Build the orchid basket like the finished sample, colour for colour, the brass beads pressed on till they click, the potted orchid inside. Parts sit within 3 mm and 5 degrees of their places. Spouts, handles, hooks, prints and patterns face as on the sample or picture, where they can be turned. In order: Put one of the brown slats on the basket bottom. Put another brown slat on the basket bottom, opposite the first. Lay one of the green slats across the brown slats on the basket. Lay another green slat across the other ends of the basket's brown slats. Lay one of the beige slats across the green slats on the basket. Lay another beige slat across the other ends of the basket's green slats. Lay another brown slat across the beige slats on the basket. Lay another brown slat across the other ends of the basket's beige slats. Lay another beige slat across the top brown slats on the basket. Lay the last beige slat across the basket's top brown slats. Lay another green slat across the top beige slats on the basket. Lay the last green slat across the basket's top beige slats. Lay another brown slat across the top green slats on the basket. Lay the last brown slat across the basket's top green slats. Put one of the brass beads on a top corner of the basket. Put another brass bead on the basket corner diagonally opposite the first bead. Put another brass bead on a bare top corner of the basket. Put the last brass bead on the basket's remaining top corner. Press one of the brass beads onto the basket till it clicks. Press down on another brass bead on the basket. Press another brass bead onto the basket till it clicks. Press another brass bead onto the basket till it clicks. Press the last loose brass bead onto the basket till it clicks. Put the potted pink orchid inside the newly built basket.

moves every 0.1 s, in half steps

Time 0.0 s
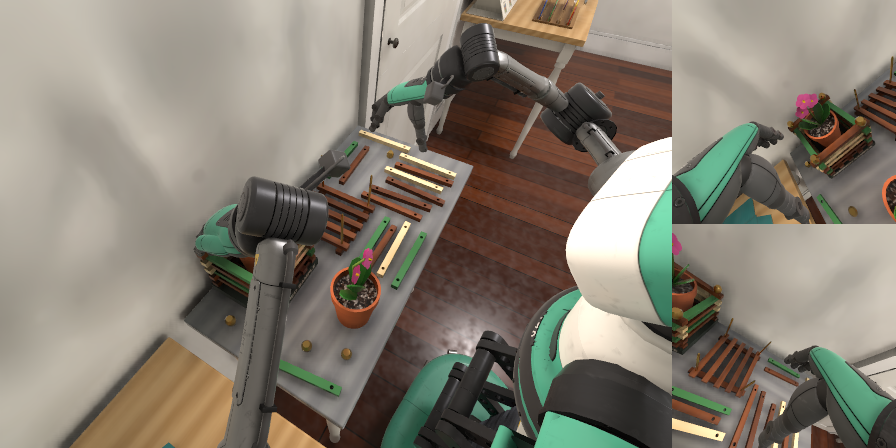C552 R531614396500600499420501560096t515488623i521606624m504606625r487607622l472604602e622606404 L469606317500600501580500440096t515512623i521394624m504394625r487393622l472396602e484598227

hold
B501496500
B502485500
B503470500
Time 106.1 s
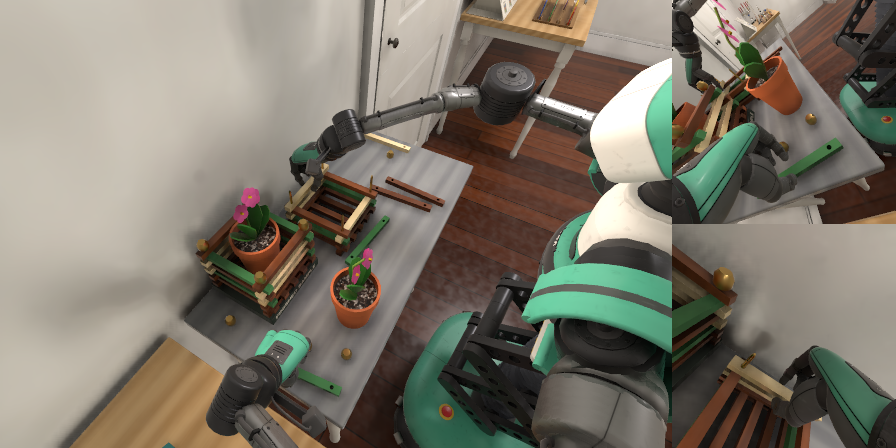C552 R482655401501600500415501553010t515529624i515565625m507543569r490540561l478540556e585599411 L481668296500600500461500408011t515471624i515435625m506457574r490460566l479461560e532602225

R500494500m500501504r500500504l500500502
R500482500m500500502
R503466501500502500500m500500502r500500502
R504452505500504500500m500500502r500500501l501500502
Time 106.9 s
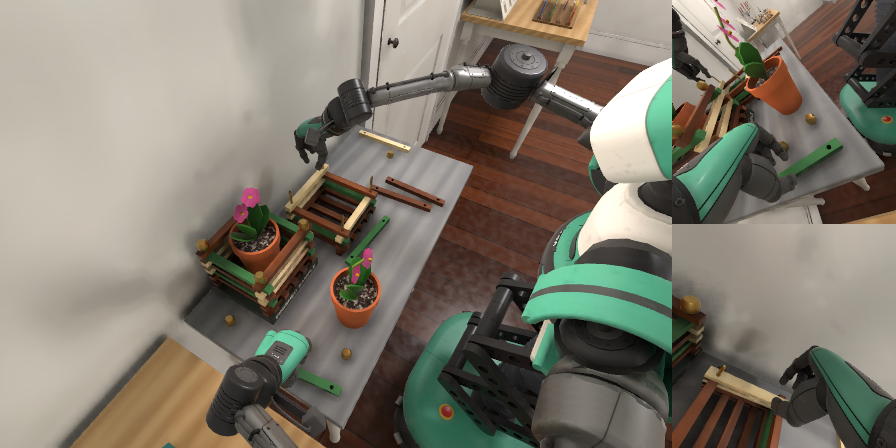C552 R486639406500600500423500564010t515529624i515565626m506544574r490540566l479539559e588590414 L481668296500600500461500408011t515471624i515435625m506457574r490460566l479461560e532603225

R549484559500536500500e527482528
R550498561499538498500
R552506560499538498500
R551510559500538500500
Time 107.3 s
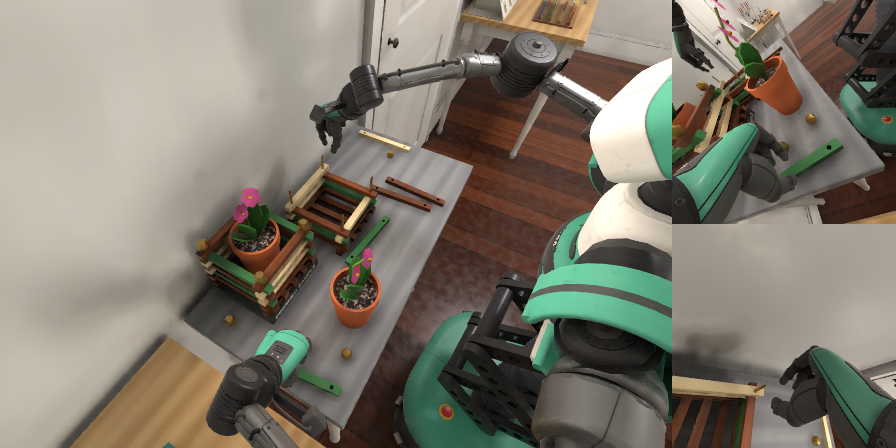C552 R496638419501600500443501582010t515529624i515565626m506544574r490540566l478539560e594588420 L481668296500600500461500408011t515471624i515435625m506457574r490460566l479461560e532603225

R550512561500536500500
R550514561499536498500e524498520
R550514561499538498500
R549512559502538499500
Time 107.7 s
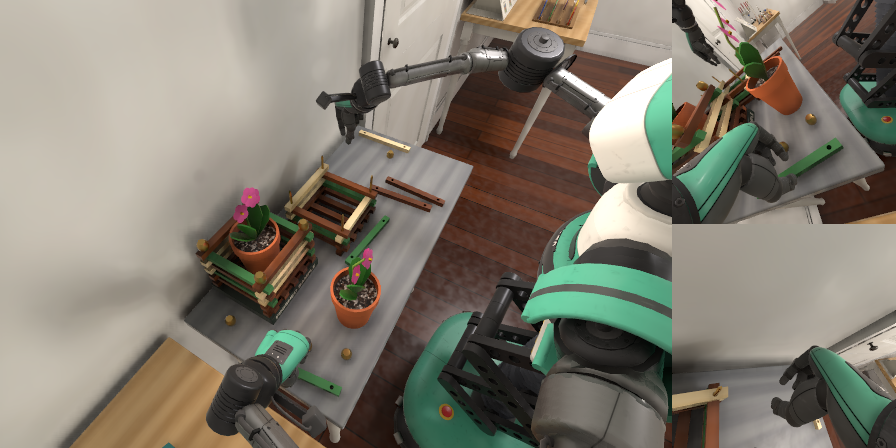C552 R507640432501600499468501595010t515529624i515565626m506544574r490540566l478539560e599588425 L481668296500600500461500408011t515471624i515435625m506457574r490460566l479461560e532603225

R551514559502538499500
R552514560500536500500
R552514560500536500500e520504516
R550512561500538500500e518500512
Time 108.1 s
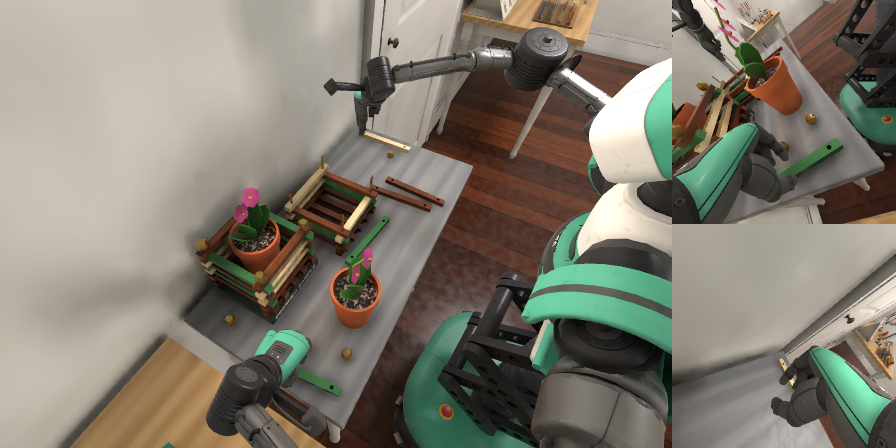C552 R517643445500600500494500600010t515529624i515565626m506544574r490540566l478539560e604590429 L481668296500600500461500408011t515471624i515435625m506457574r490460566l479461560e532603225

R549512559499538498500
R549516559499538498500
R549520559500538500500
R549526559500536500500
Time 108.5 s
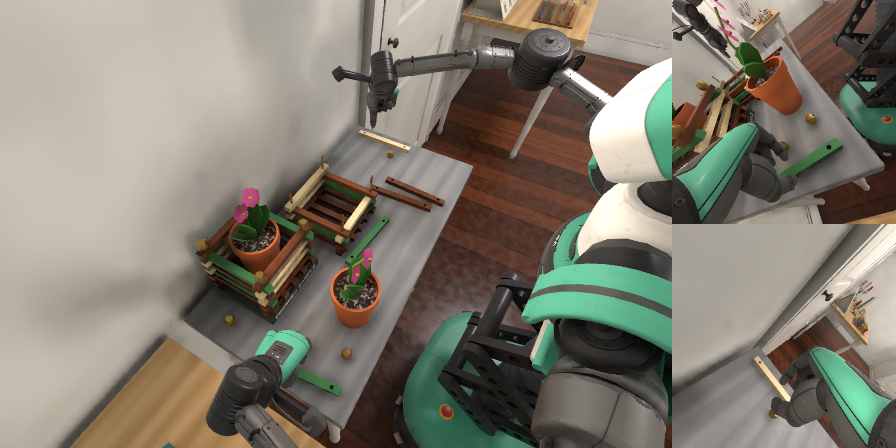C552 R527647458500600499522501598010t515529624i515565626m506544574r490540566l478539560e607592432 L481668296500600500461500408011t515471624i515435625m506457574r490460566l479461560e532603225

R547536554500536500500
R543550549502536499500
R535562542502530499500e496526502
R523572529500522500500e493528499
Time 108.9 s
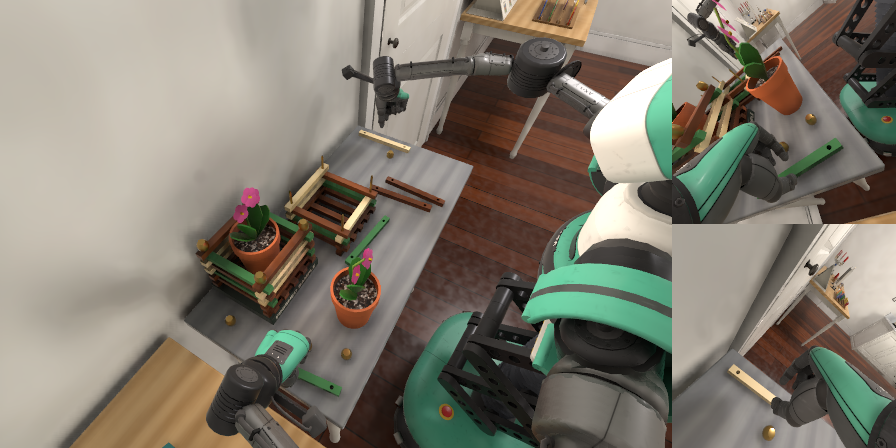C552 R535655468500600500544500590010t515529624i515565626m506544574r490540566l478539560e608597433 L481668296500600500461500408011t515471624i515435625m506457574r490460566l479461560e532603225

R513566516500514500500
R507552506
R501528502
R500512500
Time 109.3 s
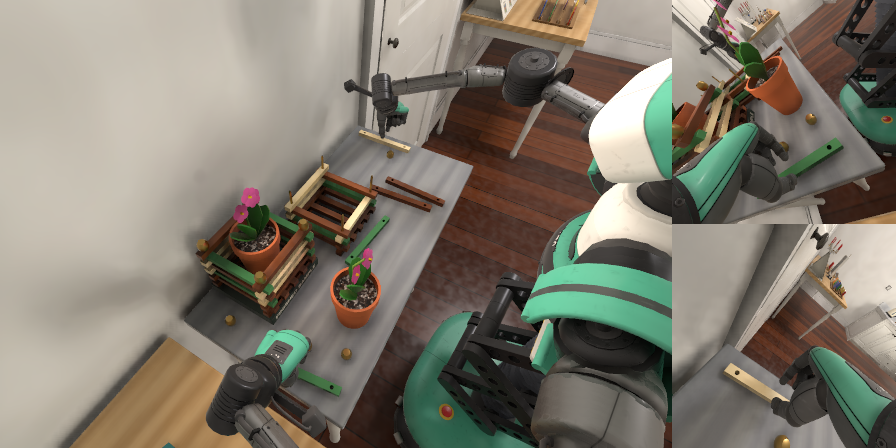C552 R537668471500600500551500586010t515529624i515565626m506544574r490540566l478539560e607602433 L481668296500600500461500408011t515471624i515435625m506457574r490460566l479461560e532603225

hold
hold
hold
R500514500
R500528500
